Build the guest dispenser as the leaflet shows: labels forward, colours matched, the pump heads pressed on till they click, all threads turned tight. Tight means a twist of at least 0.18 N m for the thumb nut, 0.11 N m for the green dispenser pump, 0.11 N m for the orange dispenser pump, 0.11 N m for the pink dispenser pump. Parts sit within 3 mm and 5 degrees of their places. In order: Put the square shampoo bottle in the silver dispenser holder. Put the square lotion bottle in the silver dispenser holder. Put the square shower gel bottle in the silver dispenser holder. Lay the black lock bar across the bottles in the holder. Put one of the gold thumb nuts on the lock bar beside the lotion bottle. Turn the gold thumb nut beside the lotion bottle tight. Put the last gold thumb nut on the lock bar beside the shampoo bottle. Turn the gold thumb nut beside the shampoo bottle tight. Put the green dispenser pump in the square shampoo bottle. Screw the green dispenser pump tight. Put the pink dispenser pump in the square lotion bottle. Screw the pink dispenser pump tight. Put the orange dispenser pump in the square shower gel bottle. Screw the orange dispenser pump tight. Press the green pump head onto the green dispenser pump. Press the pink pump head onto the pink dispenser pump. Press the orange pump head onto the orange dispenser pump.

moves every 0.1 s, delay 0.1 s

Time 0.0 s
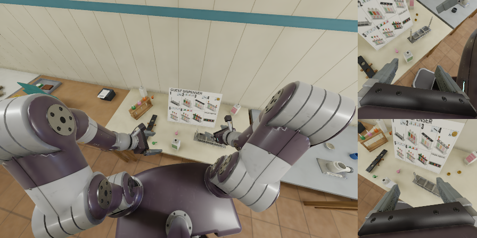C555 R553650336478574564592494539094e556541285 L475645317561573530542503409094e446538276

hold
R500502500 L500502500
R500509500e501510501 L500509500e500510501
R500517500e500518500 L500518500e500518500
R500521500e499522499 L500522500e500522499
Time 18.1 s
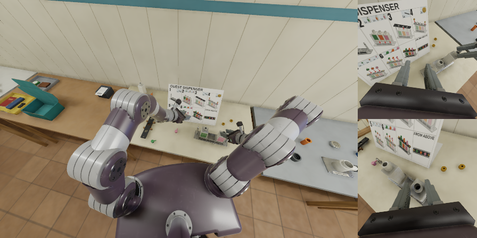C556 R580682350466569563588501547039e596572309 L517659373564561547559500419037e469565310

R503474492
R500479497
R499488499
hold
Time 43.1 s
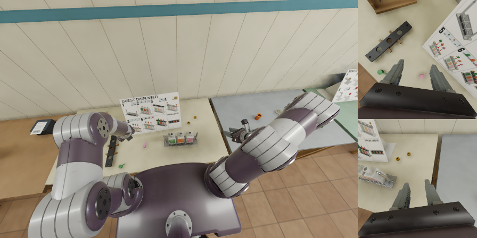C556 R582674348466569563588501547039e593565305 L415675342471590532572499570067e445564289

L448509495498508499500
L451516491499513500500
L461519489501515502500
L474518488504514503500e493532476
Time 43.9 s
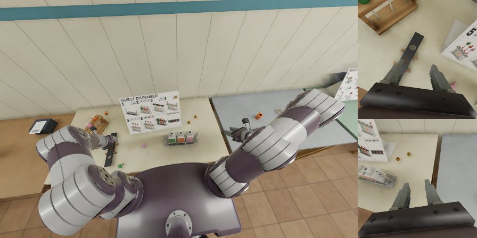C555 R581671348466569563588501547039e593563305 L387687335482588544592499539067e424578284

L478522489513516505500
L479522488514515505500e468528489
Re501500500 L482519488514514504500e464527490
Re501500500 L487513492511510503500e473521492
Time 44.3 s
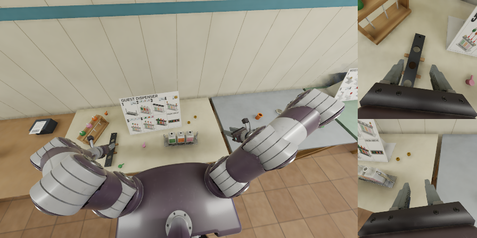C555 R582672348466569563588501547039e594563305 L379696331489577563599500517067e412589280

L494507496
hold
L501499499
hold
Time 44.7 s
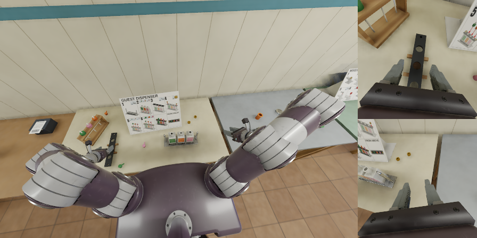C556 R582671348466569563588501547039e594563305 L377697330491574567599501513067e409592279

L500505502
Re501500500 L500514506e494512508
Re502500500 L500520509e492517510
L500521510
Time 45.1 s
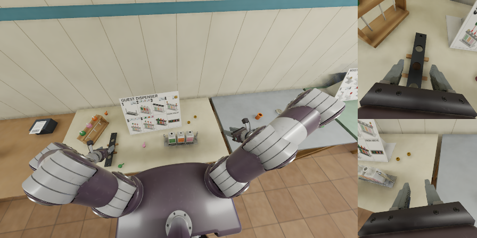C555 R582672348466569563588501547039e595563306 L377703332491574567599500513067e407596282

L499518509
L500513506
L500507503
L500503501
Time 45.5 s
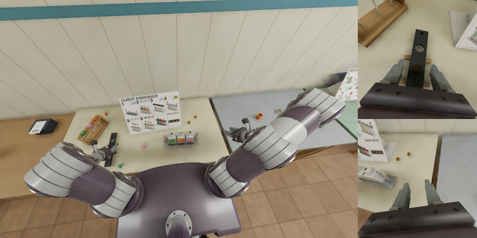C556 R582672348466569563588501547039e595563305 L377709335491574567599500513067e406602284

hold
hold
L500499499500500500460
L500499499500500500460
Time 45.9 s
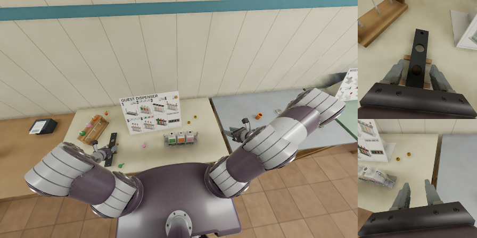C556 R582672348466569563588501547039e595563305 L377709335491574567599500513062e406603284

L500499499500500500460
L500499499500500500490
L500499499500500500490
L500495499500500500490
L500488499
L500482500
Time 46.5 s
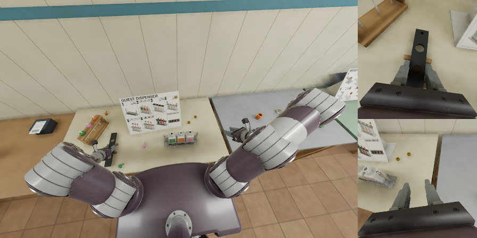C556 R582672348466569563588501547039e595563305 L377708335491574566599500513041e406601284

L500481500
L500486500
L500493499
hold
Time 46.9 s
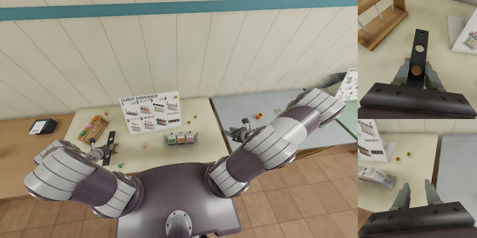C556 R582672348466569563588501547039e594563306 L377701335491574566599501513041e407596283

hold
hold
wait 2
L501500500
hold
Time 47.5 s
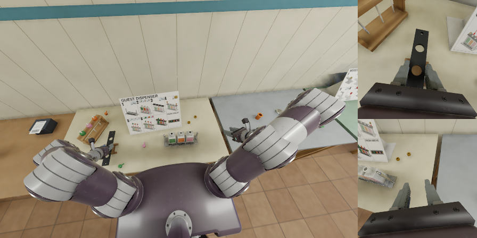C556 R582672348466569563588501547039e595563305 L377701335491574567599500513041e407596283

hold
L502497499
L509489501501503500500
L519480502501506500500
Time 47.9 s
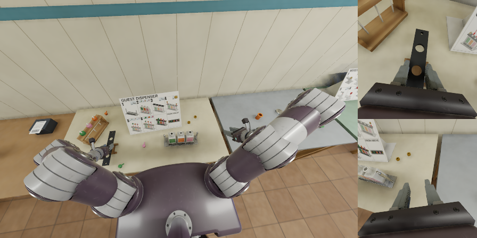C556 R582672348466569563588501547039e595563305 L378701335491574567599500513041e408594283

Re499500500 L530470504500510500500e510470503
L537463505500513500500
L540460506500515499500
L541460506500515499500
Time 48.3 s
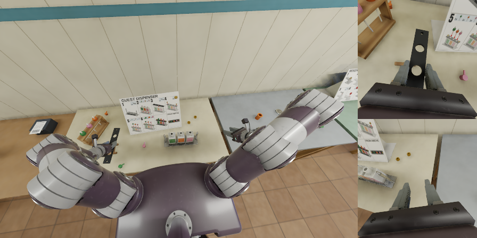C556 R582672348466569563588501547039e594564305 L391689337500574567600502498041e415581283

L544462506501516499500
L547466506501517499500
L551472506500519499500
L554478507500520499500
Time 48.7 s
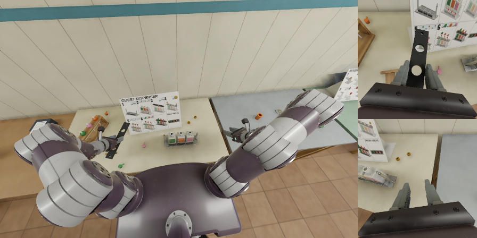C556 R582672348466569563588501547039e594563305 L410674340515574565597502475041e425567283

L556487507500520498500
L558494506500521498500
L558497506501521499500
L558498506501521499500
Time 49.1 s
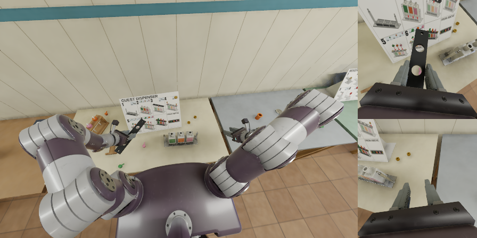C556 R582672348466569563588501547039e594563305 L433669343534574558586501449041e433564287

L558498505500521499500
L558499505500521499500
L557500505501521499500
L557500505501521499500
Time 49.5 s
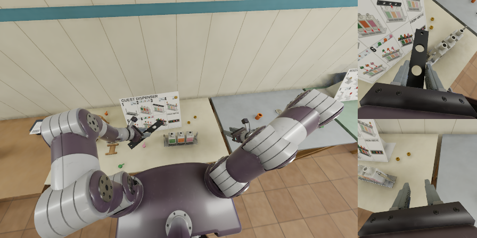C556 R582672348466569563588501547039e594563305 L458669346549575545567501426041e441564293

L556501504500521499500
Re499500500 L556502504500521499500e522505525
L556504504501521499500
L555506504501520499500
